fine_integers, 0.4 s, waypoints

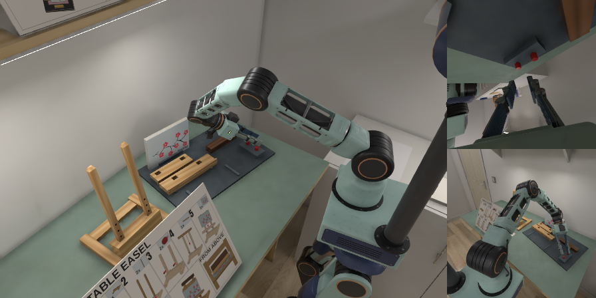R 432 -228 94, -63 -52 -58, 64 -77 0, 32. Base. Camera 116 850 1003, 29 -70 -66, -91 -41 4
43240,-22774,9430,23890,8655,-12400,3211,0,0,0

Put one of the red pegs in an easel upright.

43310,-22809,5517,23887,8667,-12397,3213,0,1,0
